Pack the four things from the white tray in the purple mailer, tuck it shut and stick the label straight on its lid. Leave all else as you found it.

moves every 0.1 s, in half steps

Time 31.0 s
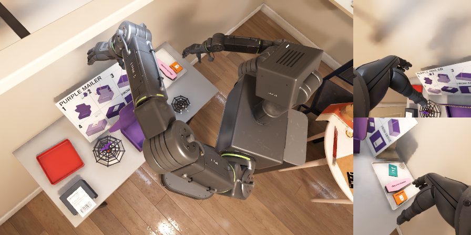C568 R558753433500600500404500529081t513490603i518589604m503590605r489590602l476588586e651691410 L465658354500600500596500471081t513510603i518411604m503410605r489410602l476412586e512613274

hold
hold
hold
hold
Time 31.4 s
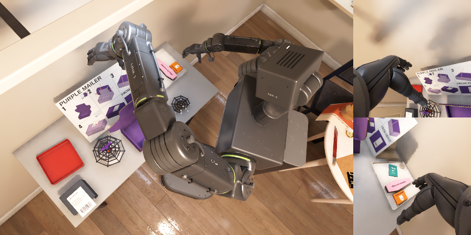C568 R558753433500600500404500529081t513490603i518589604m503590605r489590602l476588586e651690410 L465657354500600500596500471081t513510603i518411604m503410605r489410602l476412586e512613274

R494506501500494500500t500501501i500499501m500498500r500498500l500499501
R486512502500486500500t500505501i500495501m500495500r500495500l500497502e482506516
R473524505500474500500t500504501e466510528
R463532508500466500500t500507501i500496500m500495500r500495500l500497502e455512537
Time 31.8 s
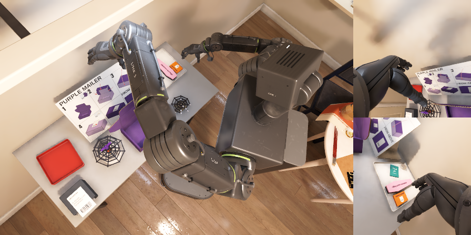C568 R556755434500600499403500522078t513493604i518583606m503586605r490586602l476586587e648691412 L465657354500600500596500471081t513510603i518411604m503410605r489410602l476412586e512613274

R457538509500460500500i500500499m500495500r500495500l500497502e446508544
R454540511500458502500i500502499l500496502e438498551
R454540511500456502500i500503498m500497500
R454540513502458502500i500503498
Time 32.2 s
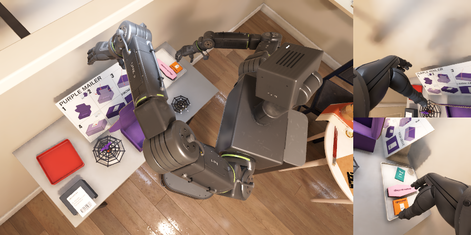C568 R549762436500600499400500501069t513498605i517579607m503581605r490581602l476582589e638691421 L465658354500600500596500471081t513510603i518411604m503410605r489410602l476412586e512613274

R456538513502458500500i500503498
R456538513502458500500t500505501i500505499m500499500
R456538513502458500500t500518501i500499500m500495500
R454538513502458502500t500499500i500503498m500499500
